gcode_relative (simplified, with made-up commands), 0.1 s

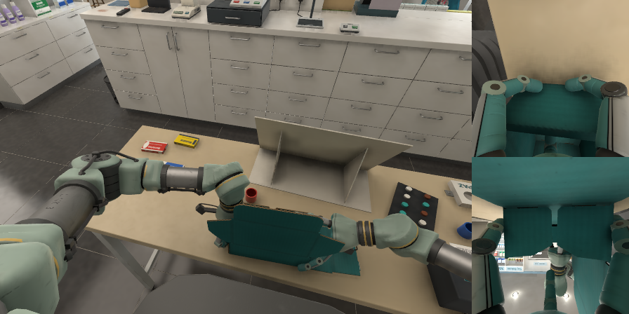R 440 -82 63, 5 90 -43, -85 26 45, 142, tips 0 -79 147, 81 48 139, -60 35 149. L 404 94 12, -10 -7 -99, 83 54 -12, 46, tips 0 34 134, 23 -9 133, -31 -18 136. Base. Camera 104 18 668, 68 16 -71, 23 -97 0

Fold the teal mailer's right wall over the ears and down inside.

T1 G91 G1 X0.0 Y0.0 Z0.0 A0.0 B0.0 C0.0 S127.4
T1 M100 (thumb) 0.0 2.5 0.5
T1 M100 (index) -3.8 -2.4 1.5
T1 M100 (middle) 3.6 -2.4 0.7
T2 G91 G1 X0.0 Y0.4 Z-0.3 A0.0 B0.0 C0.0 S30.7
T2 M100 (index) -1.0 0.6 0.0
